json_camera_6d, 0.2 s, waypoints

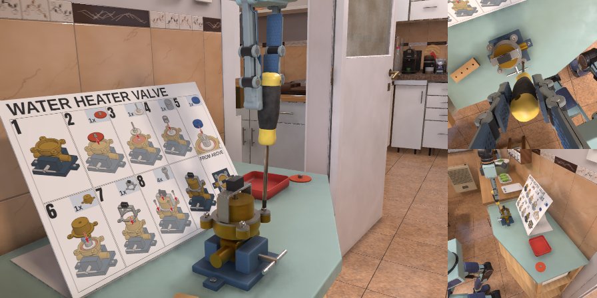R 55 -80 546, 3 97 23, 64 -19 74, 33. Base. Camera 1157, -3 -97 -23
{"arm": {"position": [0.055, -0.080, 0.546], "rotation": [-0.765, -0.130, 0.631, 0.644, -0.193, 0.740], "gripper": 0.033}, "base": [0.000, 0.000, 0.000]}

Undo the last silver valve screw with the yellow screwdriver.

{"arm": {"position": [0.055, -0.078, 0.546], "rotation": [-0.981, -0.020, 0.193, 0.193, -0.231, 0.954], "gripper": 0.023}, "base": [0.000, 0.000, 0.000]}
